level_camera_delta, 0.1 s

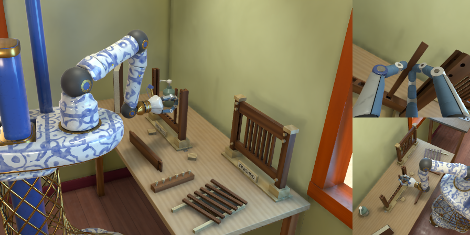R 22 718 1661, 84 1 54, 54 -1 -84, 9, tips 0 -18 146, 7 7 144, -7 7 143. Base. Camera 1635, 2 44 90, 100 -4 0

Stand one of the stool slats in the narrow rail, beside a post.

R500503499500498500491t500509496i497493497m503494497 B500500500
